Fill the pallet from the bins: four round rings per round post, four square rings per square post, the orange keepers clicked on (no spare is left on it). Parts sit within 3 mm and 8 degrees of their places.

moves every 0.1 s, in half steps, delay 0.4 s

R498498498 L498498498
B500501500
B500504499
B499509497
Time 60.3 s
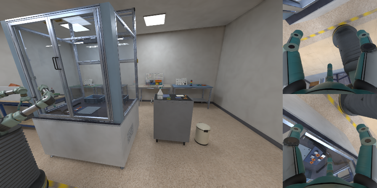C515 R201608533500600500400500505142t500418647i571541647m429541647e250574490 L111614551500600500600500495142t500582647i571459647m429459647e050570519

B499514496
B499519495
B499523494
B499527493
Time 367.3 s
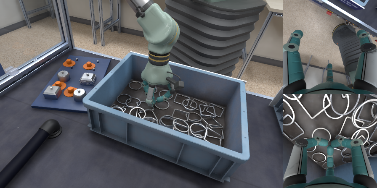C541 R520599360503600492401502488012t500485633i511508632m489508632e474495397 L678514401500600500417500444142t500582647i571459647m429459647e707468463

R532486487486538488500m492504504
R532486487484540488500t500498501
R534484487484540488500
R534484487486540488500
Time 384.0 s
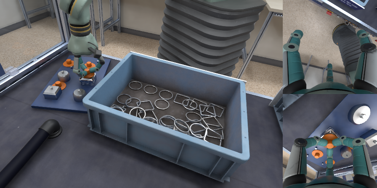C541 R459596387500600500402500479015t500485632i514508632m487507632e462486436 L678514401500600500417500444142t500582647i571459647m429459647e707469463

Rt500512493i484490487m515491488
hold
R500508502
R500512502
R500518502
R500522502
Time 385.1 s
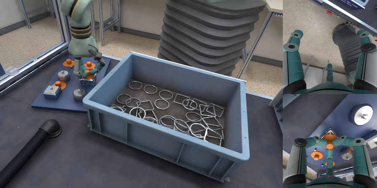C541 R459596387500600500402500479015t500485631i514508631m487507631e461487435 L678514401500600500417500444142t500582647i571459647m429459647e707469463

R500490502
hold
Rt500512492m516491488
hold
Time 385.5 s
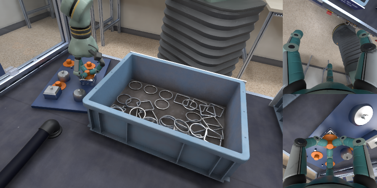C541 R459596387500600500402500479015t500485632i514507631m487507631e462486436 L677514400500600500417500444142t500582647i571459647m429459647e707469463

hold
hold
R500494502t500509494i487493491m513493491
R500496502t500503498i495497497m505497497
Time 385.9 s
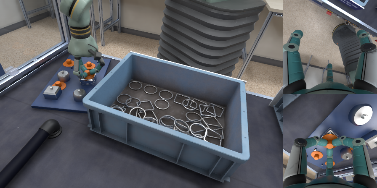C541 R459596387500600500402500478014t500484632i514507632m487507632e462486436 L677514401500600500417500444142t500582647i571459647m429459647e707469463

R500498502t500499500i501500500m499500500
Rt500498500i502501500m498501500
Rt500497500i503502500m497502500
Rt500497500
hold
Ri501501500m498501500
hold
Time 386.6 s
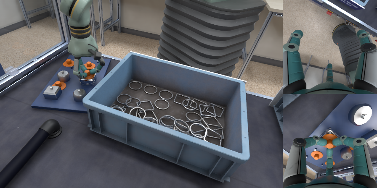C541 R458596387500600500402500479020t500481632i516508632m485508632e462486436 L678514401500600500417500444142t500582647i571459647m429459647e707469463

R502482504m499501500
R502458504
R512430498t500492500i507505500m493505500
R530408491500502500500t500488501i510506500m490506500e513452520
R555398482500504500500
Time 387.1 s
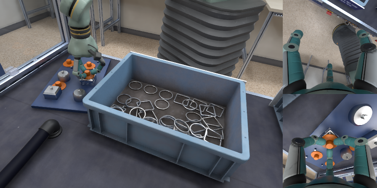C541 R459596387500600500402500479024t500480632i517510632m483509632e462485436 L678514401500600500417500444142t500582647i571459647m429459647e707469463

R575404474500506500500
R593422467500506500500
R607442461500506500500m499501500
R615464458500506498500t500500499
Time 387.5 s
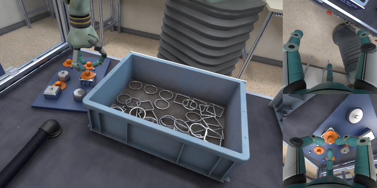C541 R462583386500600500402500479040t500471633i524514632m476514632e464477440 L677513401500600500417500444142t500582647i571459647m429459647e707468463

R619486458500506498500e506512436
R617504458500506498500
R617522458498506500500
R613538460498506500500
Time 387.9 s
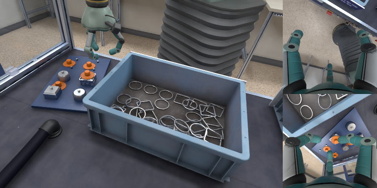C541 R482569378499600500401500484048t500468633i527516632m473516632e468470434 L678514401500600500417500444142t500582647i571459647m429459647e707468463

R609554461498506500500
R603564463498506498500
R597572465498506498500
R581574473
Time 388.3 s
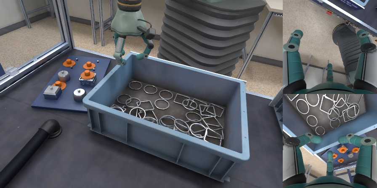C541 R504572369499600500401499487048t500468632i527516632m473516632e469477418 L677514401500600500417500444142t500582647i571459647m429459647e707468463

R555568482500504500500
R530550493
R512524500
hold
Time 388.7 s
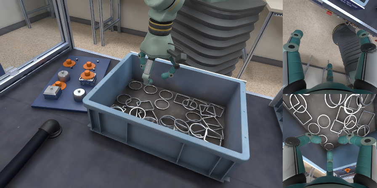C541 R521584363500600500400500491048t500468632i527516632m473516632e472495400 L678514400500600500417500444142t500582647i571459647m429459647e707469463

hold
hold
hold
hold
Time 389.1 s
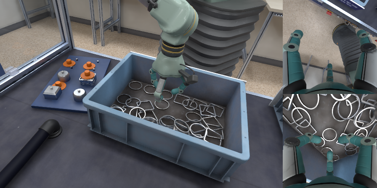C541 R526593361500600500400500492048t500468632i527516632m473516632e473502396 L677514400500600500417500444142t500582647i571459647m429459647e707468463

hold
hold
R500516502
R500536502
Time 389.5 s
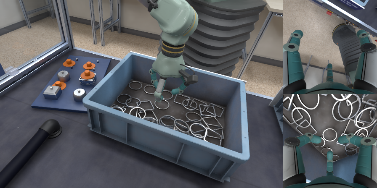C541 R526593361500600500400500492048t500468632i527516632m473516632e473502396 L678514401500600500417500444142t500582647i571459647m429459647e707468463

R500546502
R500540502
R500530502
R500522504
R500516504
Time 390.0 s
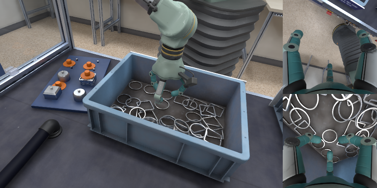C541 R526597361500600500400500492048t500468632i527516632m472516632e474505395 L678514401500600500417500444142t500582647i571459647m429459647e707468463

R500510504
R500504502
R500502502t500504500i497498500m503498500
Rt500505500i496498500m504497500
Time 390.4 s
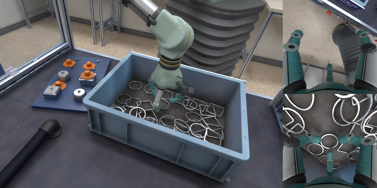C541 R526603361500600500400500492048t500468632i527516632m472516632e475509394 L678514401500600500417500444142t500582647i571459647m429459647e707468463

Rt500499501i496498500
Rt500501500i496498498m504498498
Rt500502499i496497497m505497497
R502498502t500503499i496498498m504498498
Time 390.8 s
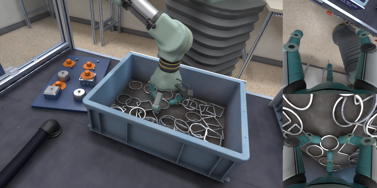C541 R526605361500600500400500492045t500469632i526515632m473516633e475509393 L678514401500600500417500444142t500582647i571459647m429459647e707468463

R502496502
R502494502
R500492504
R500488504t500503499i496497498m504497498
R500480504t500504499i495497498m505497498
R496460502t500505498i494496497m506496497
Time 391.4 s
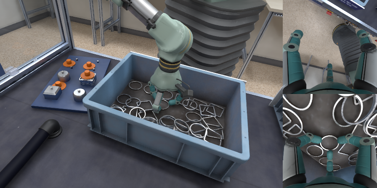C541 R526604361500600500400500492044t500469633i525515632m474515632e475509393 L677514400500600500417500444142t500582647i571459647m429459647e707469463

R488438504500502500500
R468418503500512500500t500506497i493496496m507495496
R448408504500522500500t500507497i492495496m508495496e481420547
R432404506500530500500i491495496e480416559
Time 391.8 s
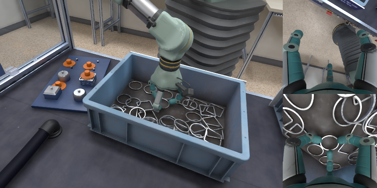C541 R526601361500600500400500492044t500469633i525514632m475515632e474507394 L678514401500600500417500444142t500582647i571459647m429459647e707469463

R426410508500530500500t500508496i491494495m509494495
R436426506500526500500
R452444505500520500500t500509495i489493494m510493494
R474468503
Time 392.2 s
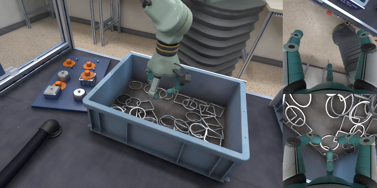C541 R519588361500600500400500501044t500469633i526514632m475515632e471492403 L678514401500600500417500444142t500582647i571459647m429459647e707468463

R488484502t500510495i487493494m512492494
Rt500511495i487492493m512491493
hold
Rt500512494i485491492m514491492
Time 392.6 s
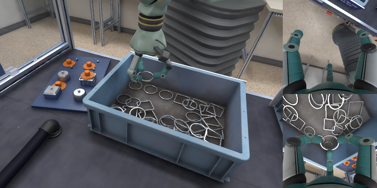C541 R508575362500600500401500517044t500469633i526514632m475515632e470482412 L677513401500600500417500444142t500582647i571459647m429459647e707468463

hold
Rt500513493i484491490m515490491
hold
Rt500514492i482490489m516489490
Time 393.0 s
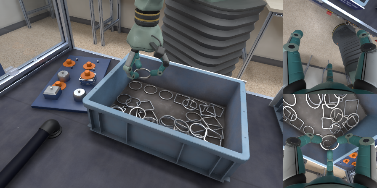C541 R507574361500600500402500518044t500469633i526514632m475515632e470482412 L678514400500600500417500444142t500582647i571459647m429459647e707468463

hold
Rt500515492i481489488m517488489
R498496504
R484484503
R464470505
R432462506500498500500
R406462507498496500500
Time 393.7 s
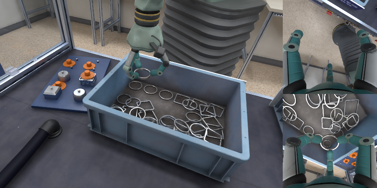C541 R507574361500600500402500517044t500469633i526514633m475515632e470482412 L678514401500600500417500444142t500582647i571459647m429459647e707468463

R388474509498494500500
R382486508
R380498508500496500500e489506532
R382506506498494500500t500516491m516487489
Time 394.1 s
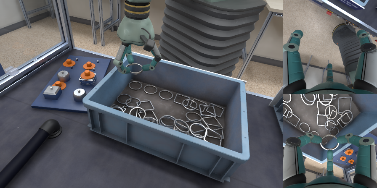C541 R493568362500600499401500516044t500469633i526514633m475515632e469476419 L678514401500600500417500444142t500582647i571459647m429459647e707468463

R388526507498494500500
R400548507498494500500
R426576506
R450592504498496500500
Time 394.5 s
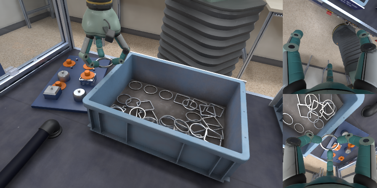C541 R474568363501600499401501513044t500469633i526514633m475515632e467476426 L678514401500600500417500444142t500582647i571459647m429459647e707469463

R474588503
R488568504
R498538504
hold
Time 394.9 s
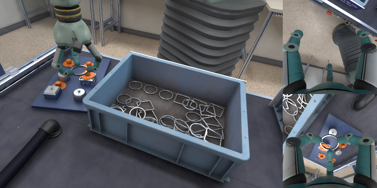C541 R458581364502600498401502510044t500469633i526514633m475515632e464484424 L677513401500600500417500444142t500582647i571459647m429459647e707469463

hold
hold
hold
hold
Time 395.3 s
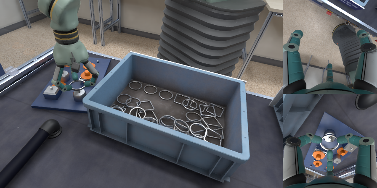C541 R457591364502600498400502510044t500469633i526514633m475515632e464489421 L678514400500600500417500444142t500582647i571459647m429459647e707469463

Rm516486490
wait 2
R500510502500500502500
R500522502
R500530502
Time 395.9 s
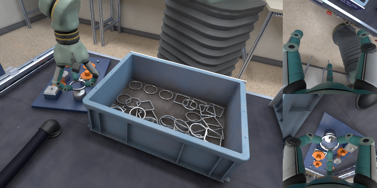C541 R457591364501600498400502510044t500469633i525514633m475515633e464489421 L677514401500600500417500444142t500582647i571459647m429459647e707469463

R500526502
R500520502
R500516502
R500516504
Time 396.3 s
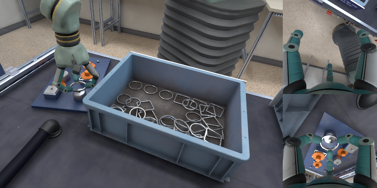C541 R457594364501600498400501510044t500469633i525514633m474514633e464491420 L678514401500600500417500444142t500582647i571459647m429459647e707469463

R502520502
R502522502
R500520502t500513493i486491492m513490492
R500512502t500504498i495497498m505496498
